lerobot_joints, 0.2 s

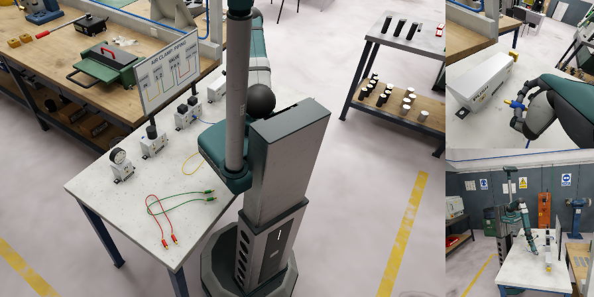R joints 30 62 100 -17 44, 582 -261 74, 29 31 -91, 43 -89 -17, 1, tips 17 34 106, 23 56 107, 6 45 62. Torso joints 840. Base. Camera -563 536 1105, 58 -37 -72, -54 -84 0
{"j1.pos": 29.9, "j2.pos": 61.7, "j3.pos": 100.3, "j4.pos": -16.5, "j5.pos": 43.6, "grip.pos": 1, "thumb_x.pos": 16.9, "thumb_y.pos": 34.1, "thumb_z.pos": 106.2, "index_x.pos": 22.7, "index_y.pos": 56.1, "index_z.pos": 107.4, "middle_x.pos": 6.4, "middle_y.pos": 44.7, "middle_z.pos": 62.4, "t1.pos": 840.3, "forward.pos": 0.0, "left.pos": 0.0, "turn_left.pos": 0.0}

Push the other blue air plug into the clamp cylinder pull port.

{"j1.pos": 33.7, "j2.pos": 67.4, "j3.pos": 87.3, "j4.pos": -7.5, "j5.pos": 42.8, "grip.pos": 0, "thumb_x.pos": 20.6, "thumb_y.pos": 50.1, "thumb_z.pos": 96.7, "index_x.pos": 22.6, "index_y.pos": 39.6, "index_z.pos": 94.9, "middle_x.pos": 6.4, "middle_y.pos": 45.2, "middle_z.pos": 62.0, "t1.pos": 840.3, "forward.pos": 0.1, "left.pos": 0.0, "turn_left.pos": 0.0}
